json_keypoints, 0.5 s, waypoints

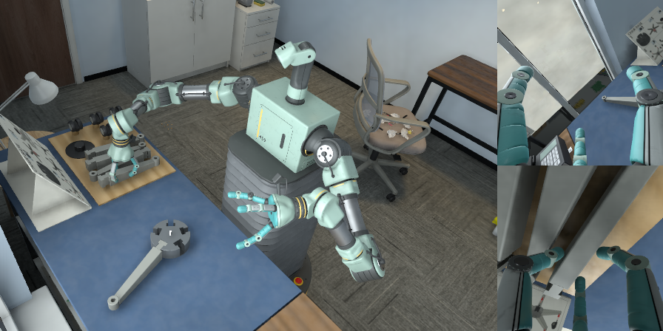R 513 -379 46, 9 0 -100, -4 100 -1, 56, tips 0 -36 147, 32 18 147, -31 18 147. L 477 249 367, 88 -47 -8, -47 -88 -4, 142, tips 0 82 147, 71 -41 147, -71 -41 147. Base. Camera 992 732 1172, -55 -51 -66, -75 65 12
{"right": {"points": [502.5, -379.1, 165.8, 514.6, -417.6, 46.5, 511.5, -341.2, 46.0], "thumb": [0.0, -35.9, 146.9], "index": [31.5, 18.3, 147.0], "middle": [-31.4, 18.4, 146.6]}, "left": {"points": [371.5, 304.9, 375.8, 438.7, 177.2, 363.4, 515.4, 319.9, 369.7], "thumb": [0.0, 82.0, 146.6], "index": [71.1, -41.0, 146.5], "middle": [-71.0, -41.0, 146.6]}, "base": [0.0, 0.0, 0.000]}

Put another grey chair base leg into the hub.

{"right": {"points": [501.2, -378.8, 165.5, 514.1, -406.7, 46.2, 512.0, -351.4, 45.9], "thumb": [0.0, -13.2, 145.9], "index": [31.3, 18.1, 146.9], "middle": [-31.7, 18.8, 146.5]}, "left": {"points": [371.2, 305.2, 375.8, 438.4, 177.5, 363.6, 515.1, 320.2, 369.6], "middle": [-71.1, -41.0, 146.5]}}
